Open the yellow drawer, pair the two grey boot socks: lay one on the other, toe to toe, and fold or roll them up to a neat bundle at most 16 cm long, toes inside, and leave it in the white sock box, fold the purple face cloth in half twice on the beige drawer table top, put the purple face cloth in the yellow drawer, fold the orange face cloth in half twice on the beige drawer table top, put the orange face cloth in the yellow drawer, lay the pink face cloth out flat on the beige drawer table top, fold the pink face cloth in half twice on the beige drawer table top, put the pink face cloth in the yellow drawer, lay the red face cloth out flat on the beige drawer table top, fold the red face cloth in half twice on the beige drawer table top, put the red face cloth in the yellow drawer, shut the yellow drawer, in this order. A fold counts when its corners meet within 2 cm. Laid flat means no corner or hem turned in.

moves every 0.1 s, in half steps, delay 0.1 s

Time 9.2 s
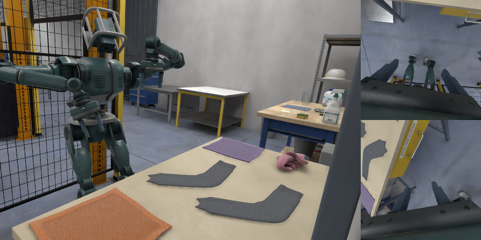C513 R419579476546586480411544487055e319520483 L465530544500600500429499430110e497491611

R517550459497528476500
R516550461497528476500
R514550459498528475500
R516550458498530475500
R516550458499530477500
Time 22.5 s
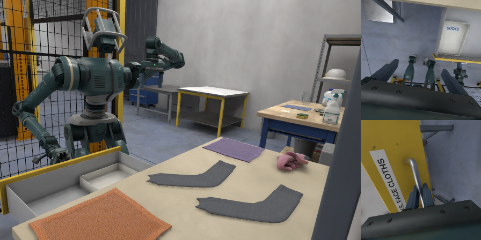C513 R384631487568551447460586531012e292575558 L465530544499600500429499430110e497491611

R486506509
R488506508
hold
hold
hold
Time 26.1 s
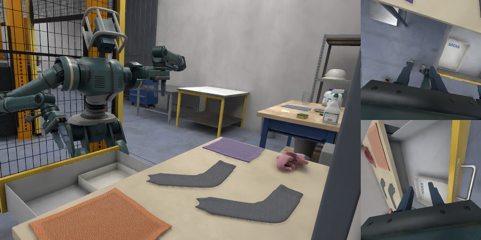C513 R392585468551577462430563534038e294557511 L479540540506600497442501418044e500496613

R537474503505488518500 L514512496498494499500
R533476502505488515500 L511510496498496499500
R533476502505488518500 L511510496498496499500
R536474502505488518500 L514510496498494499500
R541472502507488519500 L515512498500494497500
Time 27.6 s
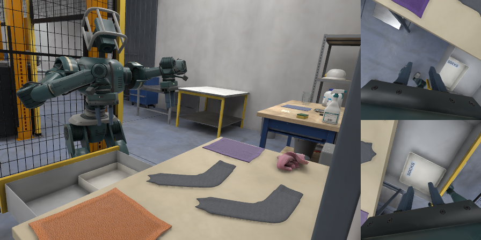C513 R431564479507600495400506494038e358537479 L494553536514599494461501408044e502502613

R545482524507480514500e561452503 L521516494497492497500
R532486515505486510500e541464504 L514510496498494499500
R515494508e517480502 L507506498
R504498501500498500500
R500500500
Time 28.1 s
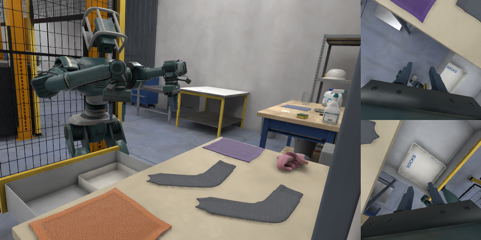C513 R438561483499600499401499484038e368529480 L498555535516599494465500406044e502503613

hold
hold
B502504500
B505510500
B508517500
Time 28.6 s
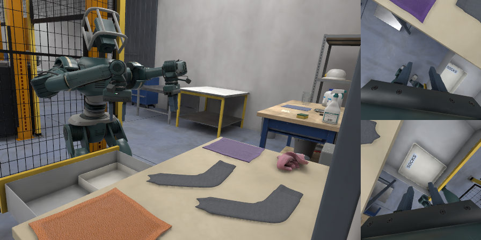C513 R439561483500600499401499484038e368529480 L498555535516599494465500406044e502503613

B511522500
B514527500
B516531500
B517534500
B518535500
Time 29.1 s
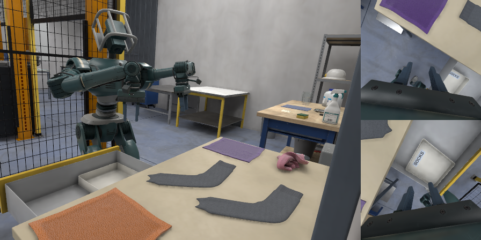C513 R454561488500600499401499484038e381529484 L513555540516599494465500406044e515503617

B518535500
B517533500
B516531500
B514528500
B512523500
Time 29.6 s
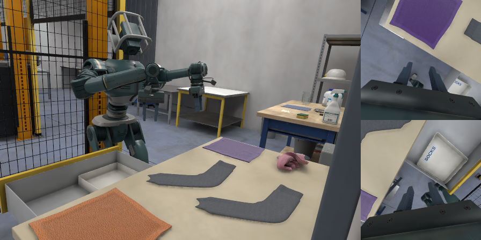C513 R475561494499600499401499484038e404529492 L534555547516599494465500406044e538503625

B509517500
B505511500
B502505500
B505502498
B513503494
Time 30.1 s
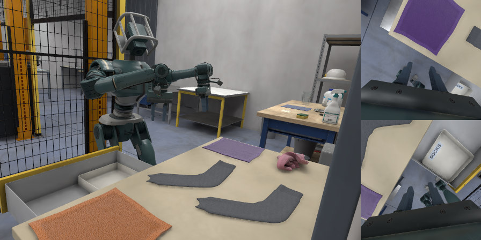C513 R481561496499600499401499484038e410529494 L540555549516599494465500406044e544503627

B524506488
L504504498500500500500 B535510483
L503502500 B544512479
B551514475
B557515472
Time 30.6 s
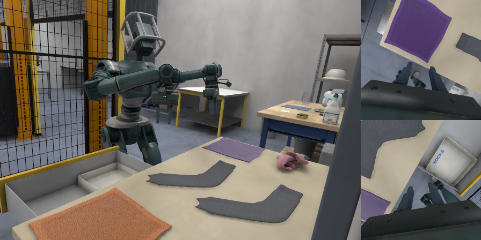C513 R489561484500600499401499489038e416529487 L551555533516598493460500409044e557503613

B562516470
B565516469
B565516468
B565516468
B563516469
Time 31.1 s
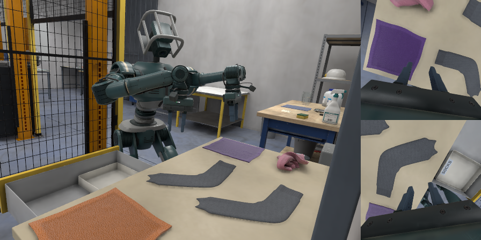C513 R503561456499600499400499502038e433529466 L571555496515599491448500414044e590503572

B559516471
B553514473
B547512477
B539510481
B529508486
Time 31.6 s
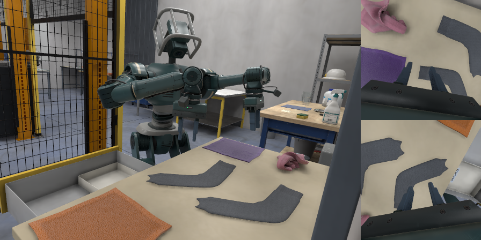C513 R512561435499600499401499511038e442529453 L583555470514599490441500419044e606503546

B518505491
B508502496
hold
hold
hold
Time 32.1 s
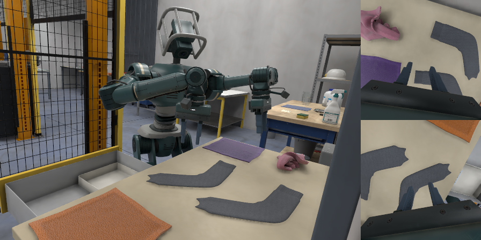C513 R513561429499600499401499513038e444529448 L585555463514599490439500421044e612503536

hold
R505508491e504490498 L508510488498500499492
R513518482e507482498 L514520475498502499500
R521530470e515478498 L522532460497504497500
R526538462501502498500e525488498 L528540450497504495500
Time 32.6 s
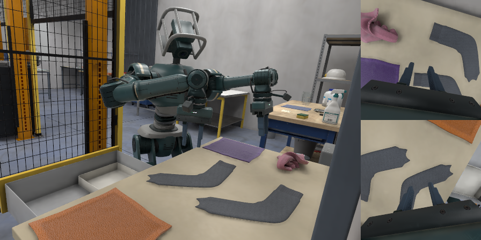C513 R515564427499600499401499513038e445527447 L587558459514598489438500421036e611504535

R526540459 L532546446497504495500
R527540457 L533544444495504496500
R527542457500502500500 L532544446495504496500
R529542459 L532544446494504495500
R527542460498502499500 L532544446494504495500
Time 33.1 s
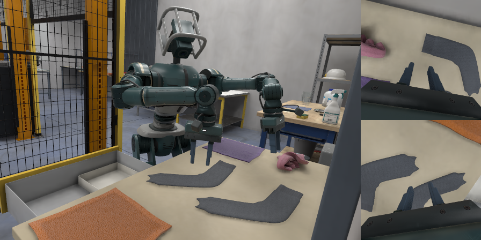C513 R522575416499600500401499515038e454527448 L596570445518597485436500424036e606511526

R527540460 L532544446497504495500
R527540457498502499500 L532544446497504495500
R526542459 L529546446494504495500
R519556472 L521554458495504496500
R512566484 L511560472
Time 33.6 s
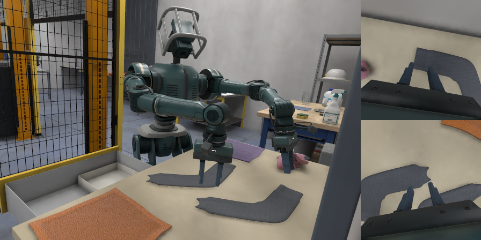C513 R530588405500600500401500516038e471531451 L604584430521596481433500426036e595522515

R506558490 L505552483
R504542493 L502536489
R503522497 L501518493
hold
hold
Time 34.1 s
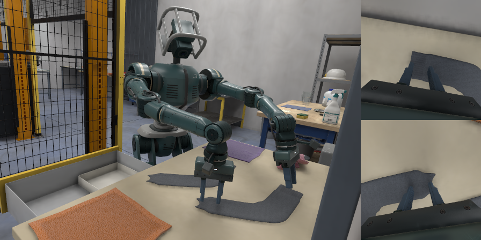C513 R531598403500600500401500516038e475535453 L605592427522596481432500426036e590527512

L500500500
hold
R500502500
R500506500
R500508500
R500506500
R500504500
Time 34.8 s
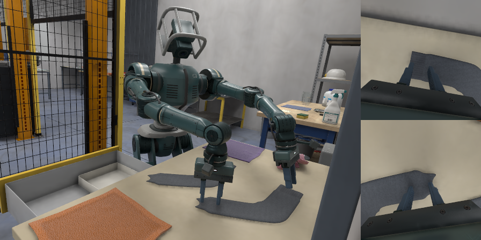C513 R531599403500600500401500516038e475536453 L605592427522596480432500426036e590527512

hold
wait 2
R500500500
R500504500
R500506500
R500508500
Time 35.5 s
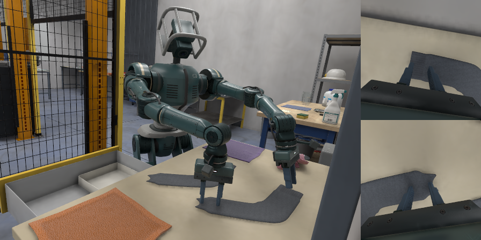C513 R531600403500600500401500516038e475536454 L605592427522596480432500426036e590527512

R500508500
R500508500500500500497
R500508500
hold
R500508500
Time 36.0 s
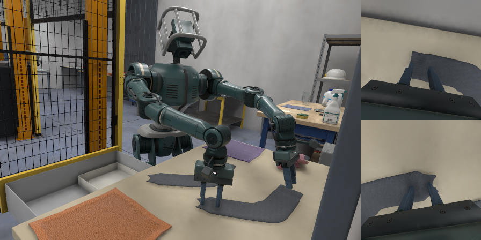C513 R531601403500600500401500516035e476537454 L605592427522596480432500426036e590527512

hold
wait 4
R500508500500500500490
R500508500500500500490
R498508499502500501490
R497508500502500501490
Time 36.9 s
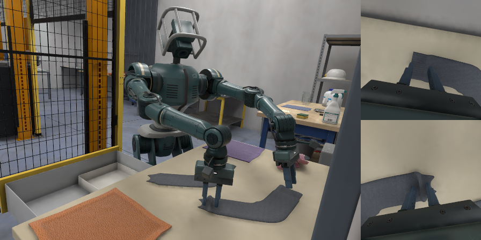C513 R531601403500600499401500516021e476537454 L605592427522596480432500426036e590527512

R499510502500500500490
R497508500500500500492
R497508500502500501495
hold
R498510499
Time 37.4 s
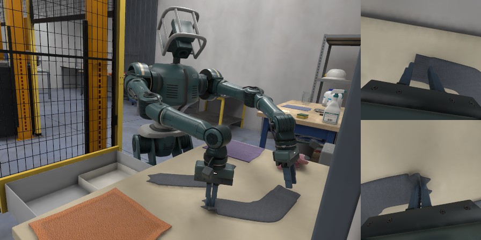C513 R531601403500600500401500516004e476537454 L605592427522596480432500426036e590527512

R498510499500500500500
hold
R497508500
hold
hold
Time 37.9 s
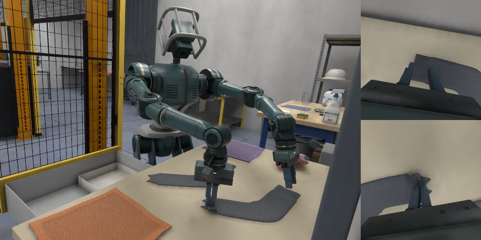C513 R531601403500600500401500516004e476537454 L605592427522596480432500426036e590527512

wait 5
R498510499
hold
hold
R497508500
hold
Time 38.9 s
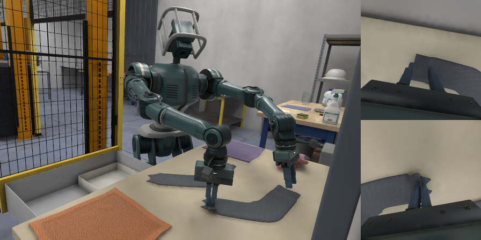C513 R531601403500600500401500516004e477537454 L605592427522596480432500426036e590527512

hold
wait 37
L494512498
L487524497
R498510499 L486530495
L488528495
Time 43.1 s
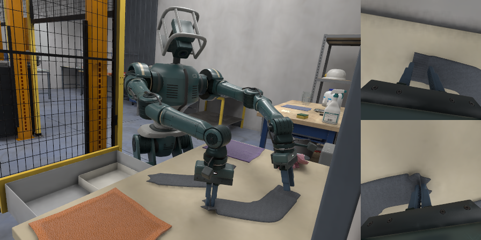C513 R531601403500600500401501516004e476537454 L603595426522596480432500426036e589529511

L491518498
hold
L501500498
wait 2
L501504498
L501508498
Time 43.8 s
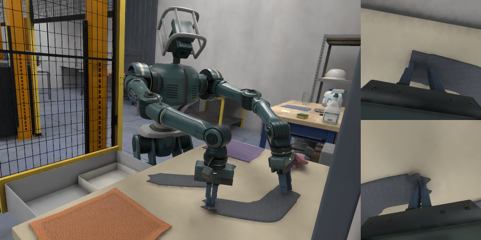C513 R531601403500600500401500516004e477537454 L601598426522596480432500426036e587531511

L500508497
L501508496
L503508497
L501510498
hold
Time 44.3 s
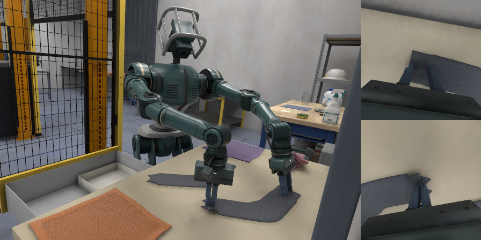C513 R531601403501600500401501516004e477537454 L602599426522596480432500426036e585532510

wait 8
L500510500502500501490
L498510499502500501490
L497510497500500500490
L495510496500500500490
L495510496502500501490
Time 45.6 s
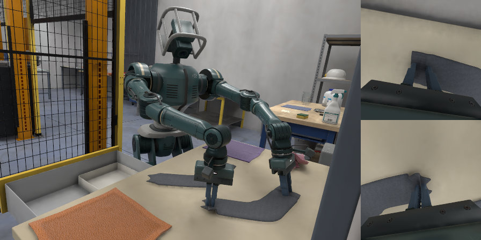C513 R531601403501600500401501516004e477537454 L601599425522595480432500426020e584532509

L497510497502500501492
L497510497500500500493
L497510497
L495510496
L495510496
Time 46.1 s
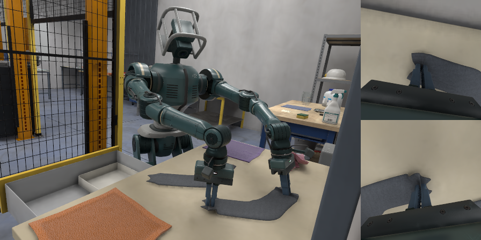C513 R531601403500600500401501516004e477537454 L601599424522595480433500426006e583532509

L495510496502500501500
L495510496
L494510498
hold
hold
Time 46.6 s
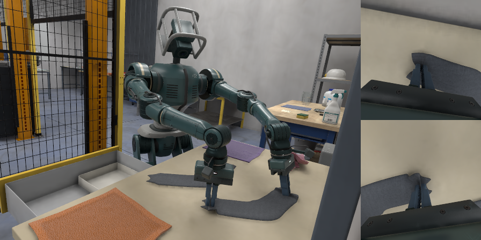C513 R531601403500600500401501516004e477537454 L600599424522596480433500426006e581533508

hold
R500500500 L498502499
R500490500 L498494499
R500474500 L497480497
R500460500 L497464500
R499456502 L496458505502500501495
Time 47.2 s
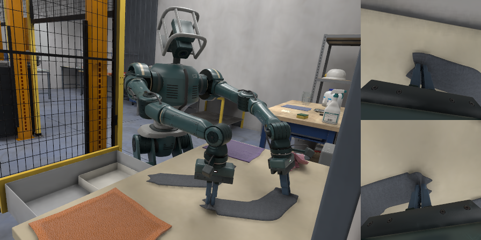C513 R531598403500600500401500516004e476535453 L600598423521596480432500426006e581531508

R498458506 L495458506
R495458506 L492460506
R493460505502500501500 L493460508500498500500
R495460506 L495460509
R495460506 L493458508502498501500
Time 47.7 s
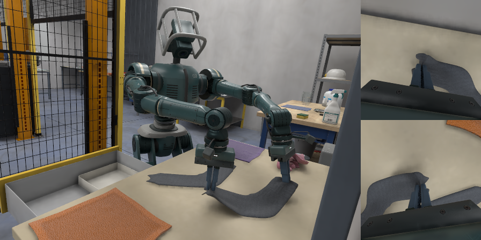C513 R530587404500600500401500516004e472530451 L598586425521596481433500426004e587524510

R493458505500498500500 L493458508
R496460505 L491462508
R496468505 L495468506
R497476503 L496476505
R499488502 L497488503502500501500
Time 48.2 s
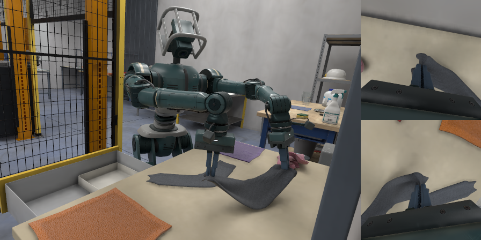C513 R529576405500600500401500515004e469526450 L596576427521596482433500425004e590518512

hold
L500502500
hold
hold
hold
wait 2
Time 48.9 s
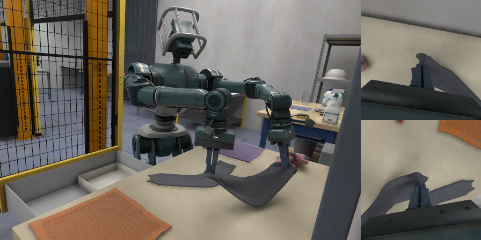C513 R529575406500600500401500515004e468525450 L596574427520596482433500425004e590517512

hold
hold
hold
hold
hold
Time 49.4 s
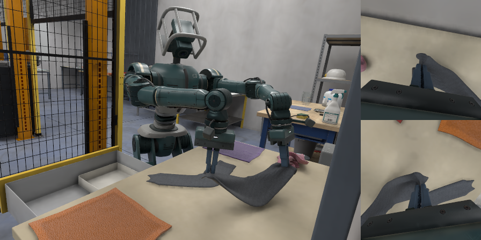C513 R529575406500600500401500515004e469525450 L596574427520596482433500425004e590517512

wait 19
R492500506500498500500 L491500508500498500500
R482498511 L481498518500496500500
R473498519500496500500 L471498530502496501500
R466498523500494500500 L461498538502494501500
R462500528500494500500 L457498542502494501500
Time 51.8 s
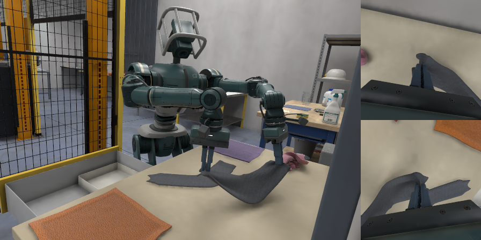C513 R523574409499600500401499512004e460526448 L590574433520596483436500423004e595515516

R461498527500494500500 L457498542503494503500
R462498525500494500500 L457500542503494503500
R463500526500494500500 L456498541503494503500
R462500528500494500500 L456498541502494501500
R461498527502494501500 L456498541502494501500
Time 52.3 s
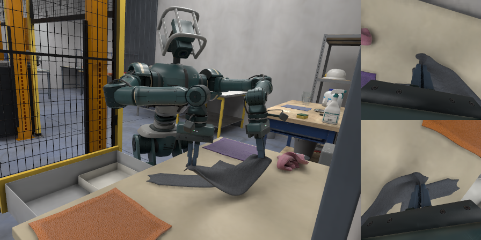C513 R514574416500600499400500507004e448527447 L580574443520597485440500420004e599513519

R462498525502494501500 L457500542503494503500
R463500526500494500500 L459498541503494503500
R463500526500494500500 L457498540500494503500
R462498528 L456498541502496501500
R462498528501496498500 L457498542503494503500
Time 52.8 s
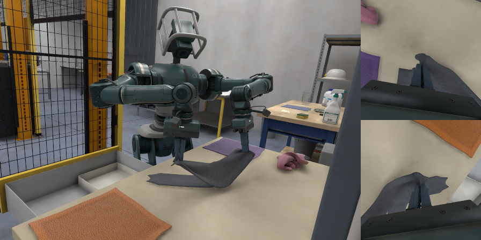C513 R503574424500600499400500502004e433528449 L567573455519597487444500417004e602511522

R465500525501494498500 L460500539
R477510514 L475510523502496501500
R493520505 L491520508
R500518500 L499518502
hold
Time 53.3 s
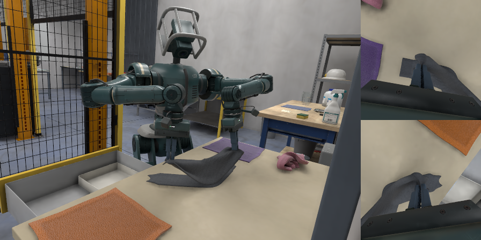C513 R498576427500600500400500499004e427529451 L561576461518598489447501415004e602512522

hold
hold
hold
hold
R499504504 L497504503
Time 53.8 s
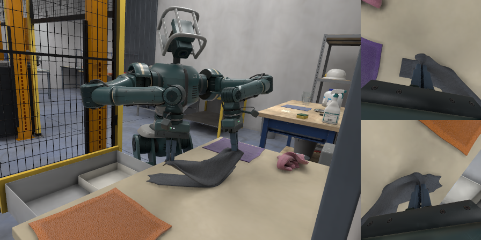C513 R498576427500600500400500499004e427530451 L561576461518598489447500415004e602512522

R495508509 L496510507
R491514513 L492516515
R491518516 L491518519499502502500
R491522519 L491522519
R490522518500500503500 L491522516
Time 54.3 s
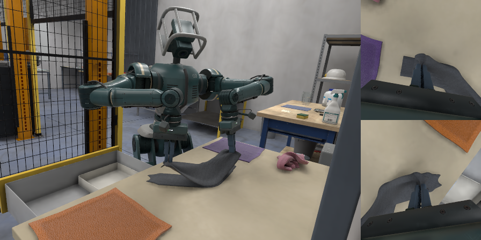C513 R496580430500600500400500499004e424531451 L559579464517598488446499416004e603513522

R490524515 L490524515
R492524515 L491524516
R492526515 L492526515
R494526513 L494526513
R495526512 L495526512
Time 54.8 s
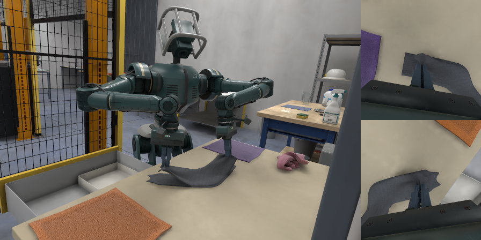C513 R494586434499600500400499499004e422533453 L557586468517598488446499416004e604516523

R494528510 L495526509
R495528509 L495528509
R496528507 L496528507
R498528506 L498528506e497506497
R497528503 L496528505
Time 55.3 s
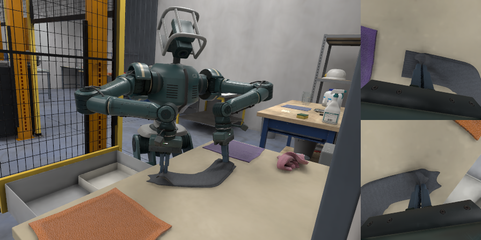C513 R493594437499600500400499499004e420536454 L556593470517598488446500416004e604520522

R499524502 L497522503
R499516502 L500516503
R500508503 L499510502
L500504500
hold
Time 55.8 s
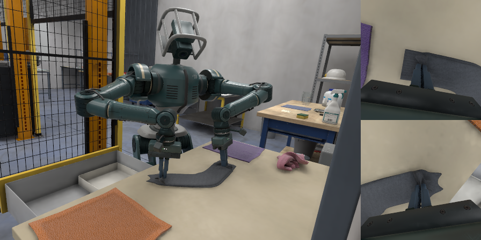C513 R492598438499600500400499499004e420539454 L555598471517598488446500416004e603522522

hold
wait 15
R500500500500500500540 L500500500500500500540
R500500500500500500540 L500500500500500500540
R500500500500500500540 L500500500500500500538
hold
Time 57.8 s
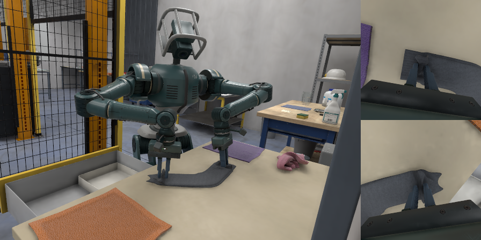C513 R492598438499600500400499499023e420539454 L556598471517598488446500416026e603522522

hold
hold
hold
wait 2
R496500499 L502500504
R490500499 L505500507
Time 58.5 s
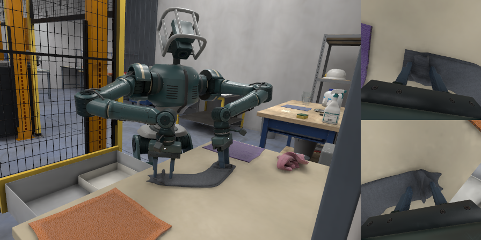C513 R492598438499600500400499499046e420539454 L556598471517598488446500416046e603522522

R489500501 L508500509
R489500501 L506500511
R487500499 L506500511
R487500499 L506500511
R492498501 L508498509
